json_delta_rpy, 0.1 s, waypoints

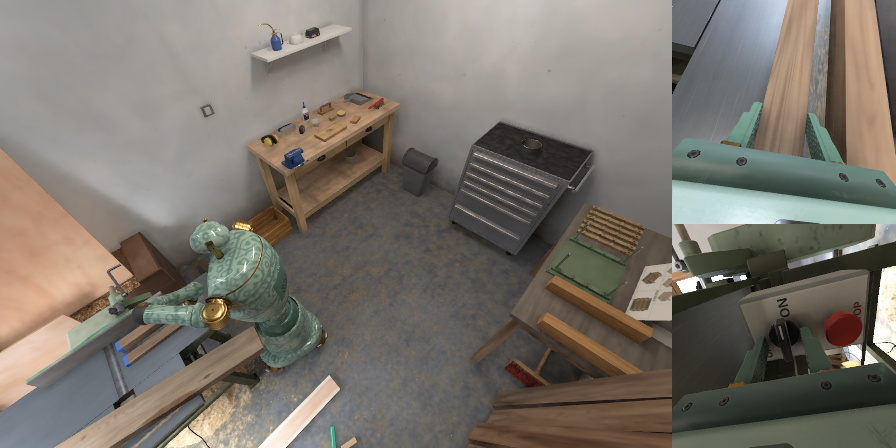R 427 -78 630, 72 69 0, 0 0 -100, 42. L 451 136 826, 52 51 -69, 69 -72 0, 54. Base. Camera -526 711 2236, 7 -65 -75, -100 -1 -8

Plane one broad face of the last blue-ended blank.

{"right": {"position": {"x": -0.2, "y": -0.4, "z": 0.3}}, "left": {"position": {"x": -0.5, "y": 0.0, "z": 1.0}, "rotation": {"roll": 0.0, "pitch": 0.0, "yaw": -0.1}, "grip": 0.40}, "base": {"forward": -0.3, "left": -0.5, "turn_left": 0.0}}
